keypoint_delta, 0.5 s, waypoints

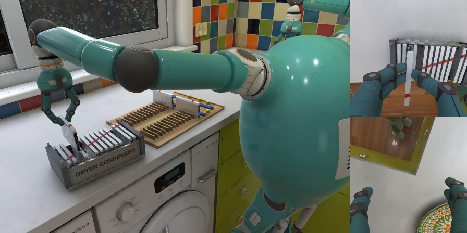R 517 324 1287, -1 100 1, -90 -1 43, 126, tips 0 -75 146, 12 74 147, -12 74 147. L -332 346 704, 1 100 -4, 78 2 63, 5, tips 0 12 145, 12 -10 146, -12 -10 146. Base. Camera 525, -1 45 89, 100 3 0

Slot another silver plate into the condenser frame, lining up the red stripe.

R500500501499501500499501499 L492537515506498475514497481t500487494i500510496m500510495 B500500500
